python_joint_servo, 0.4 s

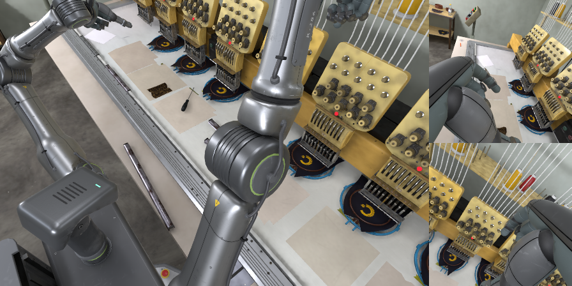R joints 141 18 17 16 -112 18, 621 -46 698, 12 4 -99, 99 2 12, 57, tips 18 5 148, 19 108 149, 7 52 89, -12 47 78, -25 47 71. L joints 46 118 110 74 -103 126, 449 639 511, 77 10 -63, 12 -99 0, 57, tips 18 -5 148, 19 -108 149, 7 -52 89, -11 -47 79, -25 -47 71. Torso joints 577. Camera 131 -336 975, 39 52 -76, 80 -60 0
right.servo_j([2.458, 0.319, 0.303, 0.278, -1.955, 0.307])
right.gripper.move(0.057)
right.move_thumb(0.018, 0.005, 0.148)
right.move_index(0.019, 0.108, 0.149)
right.move_middle(0.007, 0.052, 0.089)
right.move_ring(-0.012, 0.047, 0.078)
right.move_little(-0.025, 0.047, 0.071)
left.servo_j([0.809, 2.058, 1.923, 1.293, -1.795, 2.203])
left.gripper.move(0.057)
left.move_thumb(0.018, -0.005, 0.148)
left.move_index(0.019, -0.108, 0.149)
left.move_middle(0.007, -0.052, 0.089)
left.move_ring(-0.011, -0.047, 0.079)
left.move_little(-0.025, -0.047, 0.071)
torso.move(0.577)

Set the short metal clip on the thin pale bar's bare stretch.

right.servo_j([2.281, 0.365, 0.645, 0.328, -1.927, 0.349])
right.gripper.move(0.036)
right.move_thumb(0.018, 0.021, 0.148)
right.move_index(0.018, 0.093, 0.149)
right.move_middle(0.007, 0.052, 0.088)
right.move_ring(-0.012, 0.048, 0.079)
right.move_little(-0.025, 0.047, 0.070)
left.servo_j([0.762, 1.925, 1.925, 1.318, -1.708, 1.995])
left.gripper.move(0.036)
left.move_thumb(0.018, -0.021, 0.148)
left.move_index(0.018, -0.093, 0.149)
left.move_ring(-0.012, -0.047, 0.079)
left.move_little(-0.025, -0.046, 0.071)
torso.move(0.578)
